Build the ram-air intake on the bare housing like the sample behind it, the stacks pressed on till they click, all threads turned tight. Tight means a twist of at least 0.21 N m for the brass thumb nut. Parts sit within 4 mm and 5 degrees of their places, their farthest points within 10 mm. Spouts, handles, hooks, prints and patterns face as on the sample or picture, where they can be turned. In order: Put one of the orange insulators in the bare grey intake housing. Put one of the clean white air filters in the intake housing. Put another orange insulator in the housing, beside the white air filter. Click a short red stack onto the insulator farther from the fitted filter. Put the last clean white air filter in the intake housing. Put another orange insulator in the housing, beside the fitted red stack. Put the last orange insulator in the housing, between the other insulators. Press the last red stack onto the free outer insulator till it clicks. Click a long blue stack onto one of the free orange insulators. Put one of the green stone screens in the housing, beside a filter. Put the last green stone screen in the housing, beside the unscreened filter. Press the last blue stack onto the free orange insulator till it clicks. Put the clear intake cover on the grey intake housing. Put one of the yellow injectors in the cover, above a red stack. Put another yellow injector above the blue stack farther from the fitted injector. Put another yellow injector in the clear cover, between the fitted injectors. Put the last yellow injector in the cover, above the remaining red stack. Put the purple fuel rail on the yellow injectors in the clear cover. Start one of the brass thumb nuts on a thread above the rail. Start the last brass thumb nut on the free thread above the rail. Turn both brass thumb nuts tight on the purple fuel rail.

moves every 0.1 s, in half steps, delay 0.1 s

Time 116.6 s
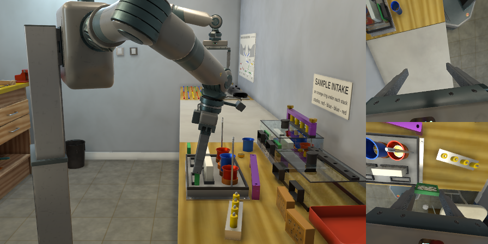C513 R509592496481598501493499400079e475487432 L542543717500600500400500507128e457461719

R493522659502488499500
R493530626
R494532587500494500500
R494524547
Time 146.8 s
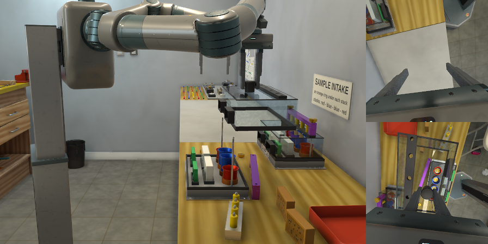C513 R551539537501600500400501499037e518496462 L542543717500600500400500507128e457461719

R330508550501502502500e508500509
R363518538e511504514 Le505504497
R403524527
R443518515
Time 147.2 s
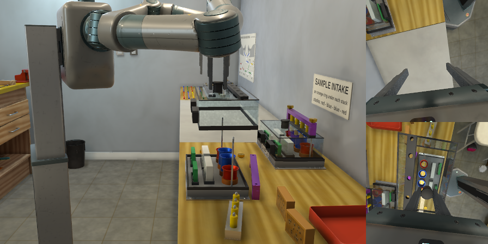C513 R526541544501600500400501500037e518495462 L542543717500600500400500507128e457461719

hold
hold
hold
hold
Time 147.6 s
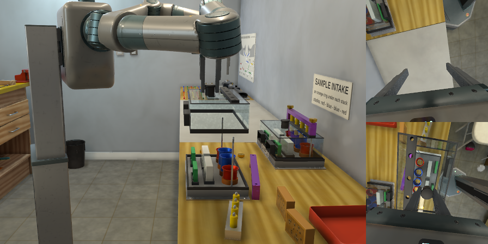C513 R522543545500600501400500500037e518496462 L542543717500600500400500507128e457461719

hold
hold
R497496502
hold
R497496502
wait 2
R498512501
R498530501
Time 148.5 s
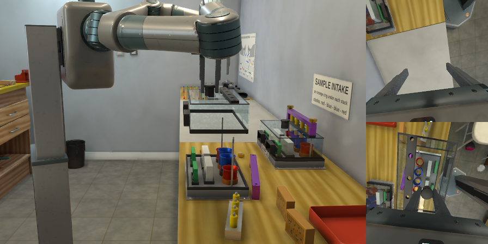C513 R521543545500600501400500500037e518497462 L542543717500600500400500507128e457461719

R497556499
R497576499
R497590499
R497594499
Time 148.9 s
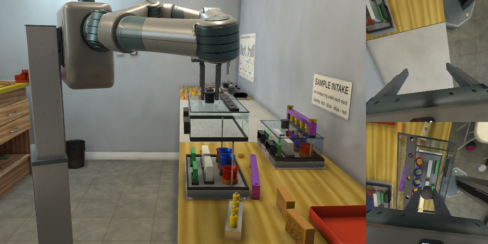C513 R522551545500600501400500500037e517500461 L542543717500600500400500507128e457461719

R497584499
R496568500
R496550500
R496534500
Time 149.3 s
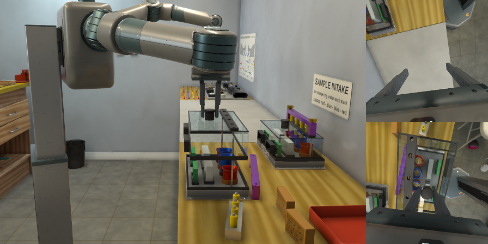C513 R522566545500600501400500500037e515506460 L542543717500600500400500507128e457461719

hold
hold
R498498501
hold
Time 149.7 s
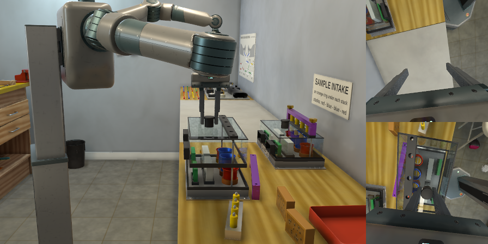C513 R522571545500600501400500500037e515508460 L542543717500600500400500507128e457461719

hold
hold
R496500500
R496506500501502497500
R496512500
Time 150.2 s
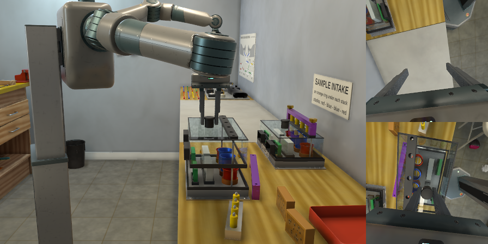C513 R522572545500600501400500500037e515508460 L542543717500600500400500507128e457461719

R497514499
R497514499
R498512501
R497508502
